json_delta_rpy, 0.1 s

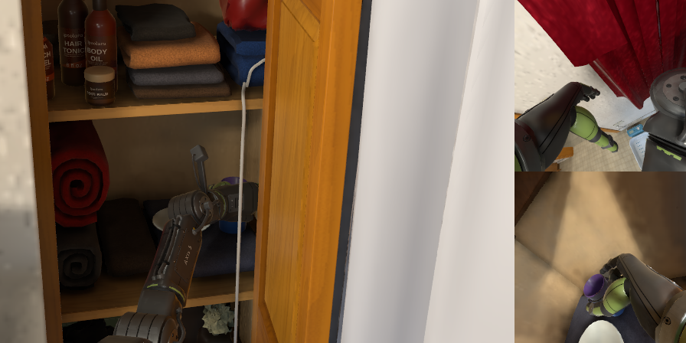R 722 -616 139, 93 -13 -33, -14 -99 0, 45, tips 16 5 124, 15 88 126, 6 44 68, -10 42 60, -22 40 54. L 71 364 283, 0 0 -100, -100 0 0, 96, tips 15 12 123, 21 -106 124, 4 -106 125, -13 -107 122, -28 -104 102. Camera -782 -198 923, 86 -27 -43, -27 -96 4

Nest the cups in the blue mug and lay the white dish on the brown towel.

{"right": {"middle": {"middle_x": 0.0, "middle_y": -0.1, "middle_z": 1.1}, "ring": {"ring_x": -0.4, "ring_y": 0.0, "ring_z": 1.3}, "little": {"little_x": 0.4, "little_y": -0.3, "little_z": 1.8}}}
